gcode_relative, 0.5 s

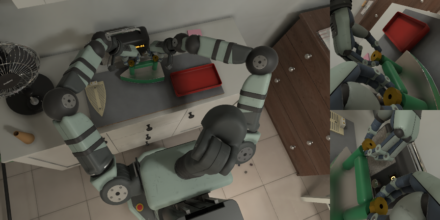R 546 -63 151, 0 -2 -100, 75 66 -1, 20, tips 13 23 104, 20 56 105, 5 55 105, -8 34 51. L 548 48 154, -1 0 -100, -10 99 0, 20, tips 12 -22 104, 20 -55 106, 5 -54 105, -9 -34 51. Base. Camera 42 139 1016, 28 -18 -94, -30 -95 10

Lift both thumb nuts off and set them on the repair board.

T1 G91 G1 X0.2 Y0.0 Z0.4 A0.1 B0.6 C41.3 S5.4
T1 M100 (ring) 0.0 0.5 -2.9
T2 G91 G1 X-0.5 Y0.9 Z0.4 A-0.3 B0.2 C41.4 S5.1
T2 M100 (ring) 0.0 -0.5 -2.4
